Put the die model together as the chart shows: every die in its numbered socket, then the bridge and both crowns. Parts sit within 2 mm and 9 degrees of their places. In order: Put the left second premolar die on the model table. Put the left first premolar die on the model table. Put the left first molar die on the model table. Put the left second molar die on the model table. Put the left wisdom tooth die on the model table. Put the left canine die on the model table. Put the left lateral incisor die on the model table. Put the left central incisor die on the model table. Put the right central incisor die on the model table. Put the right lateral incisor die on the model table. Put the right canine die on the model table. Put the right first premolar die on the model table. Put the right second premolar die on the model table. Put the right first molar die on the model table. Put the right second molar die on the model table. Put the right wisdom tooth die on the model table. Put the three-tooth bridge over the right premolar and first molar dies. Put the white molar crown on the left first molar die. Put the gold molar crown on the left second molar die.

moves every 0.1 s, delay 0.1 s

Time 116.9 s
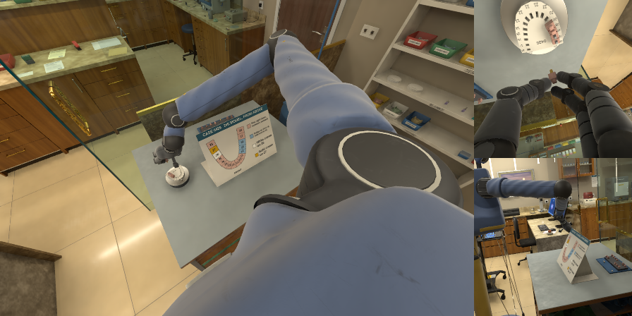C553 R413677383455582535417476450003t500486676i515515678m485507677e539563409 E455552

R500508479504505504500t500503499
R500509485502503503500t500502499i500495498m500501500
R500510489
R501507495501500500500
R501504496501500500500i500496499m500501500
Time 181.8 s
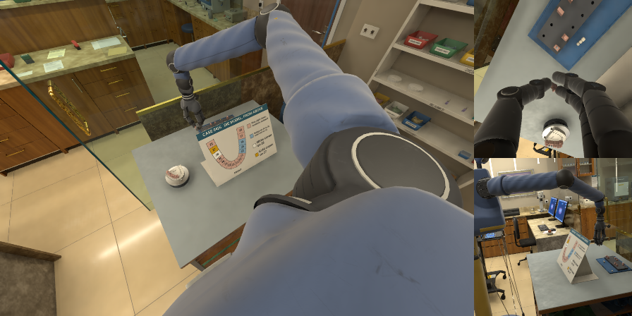C553 R440678442504600495593494463003t500486677i515508676m485515679e530547409 E455552

R474496451499496500500
R477496450500496500500
R481496450500496500500e486499499
R486496450499496500500
R491496450499496500500
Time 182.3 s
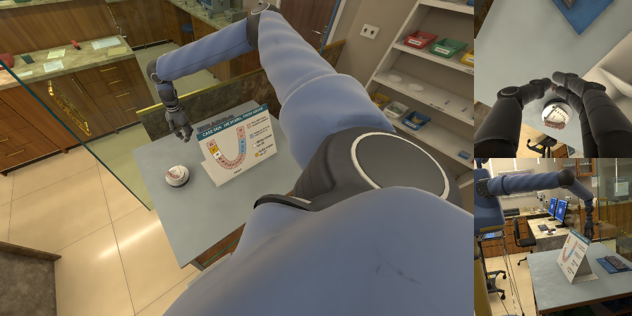C553 R428677417505600496595494470003t500486677i515508676m485515679e523547409 E455552

R496498451499496500500
R499497451499496500500
R502498452499497500500
R502499455499497500500e496501500
R503500458499497500500
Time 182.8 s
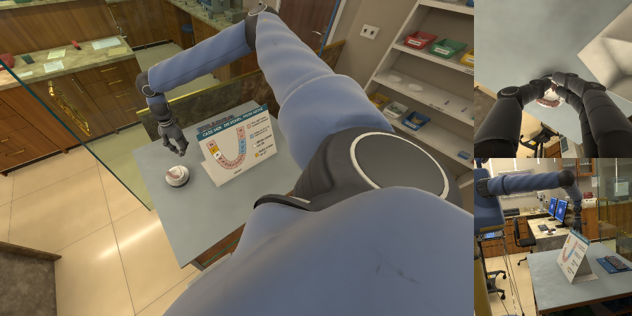C553 R427677393505600496597494476003t500486677i515508676m485515679e520548409 E455552

R502501463500497500500
R502503467500498500500
R502505473499498500500
R502507478
R501509484
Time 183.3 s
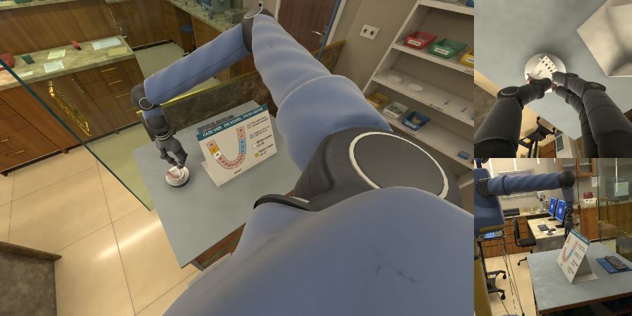C553 R428679376505600496598494481003t500486677i515508676m485515679e517549408 E455552

R500509489
R500506493
R500503496
R500501498
hold
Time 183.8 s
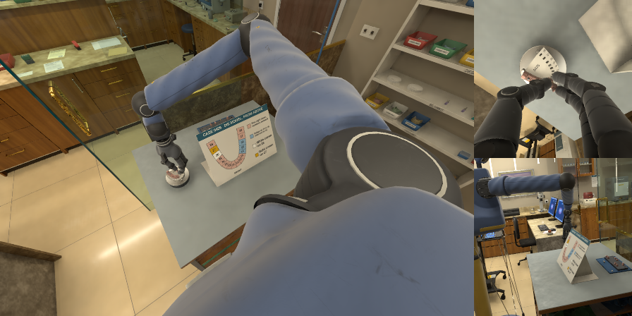C553 R428683372505600495598494481003t500486677i515508676m485515679e516552408 E455552

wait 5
R500499500
hold
hold
hold
R500500499500500501500
R500502500500500502500
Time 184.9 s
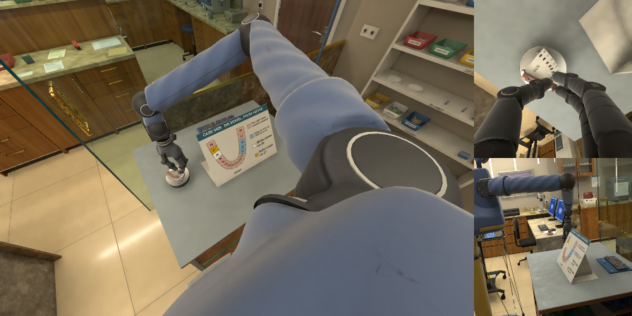C553 R428683373505600495598494481003t500486677i515508676m485515679e516553408 E455552

R502504501499500503500t500504499m500492497
R502505502498500504500
R502506502498500505500
R501505501498500504500
R500505499498500503500
